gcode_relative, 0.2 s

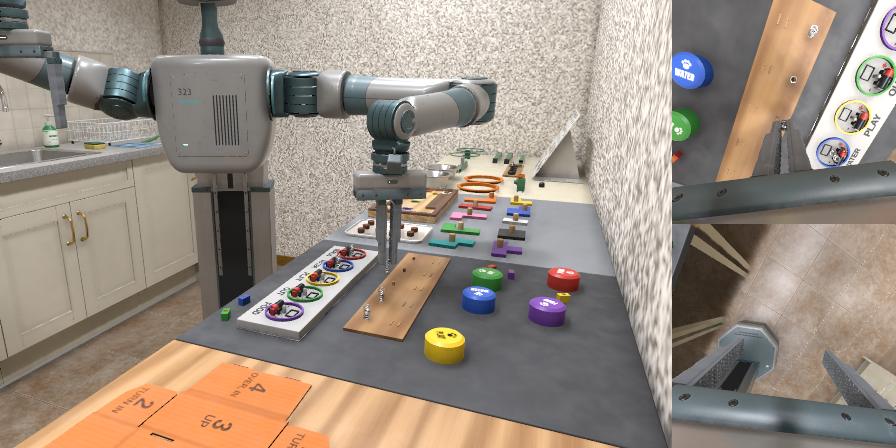R 441 -278 316, 0 0 -100, 0 -100 0, 128. L 511 420 64, 0 0 -100, 13 -99 0, 10. Base. Camera 1416 322 387, -96 0 -27, 0 100 0

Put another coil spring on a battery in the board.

T2 G91 G1 X0.7 Y-41.1 Z10.8 A0.0 B0.0 C0.0 S0.0
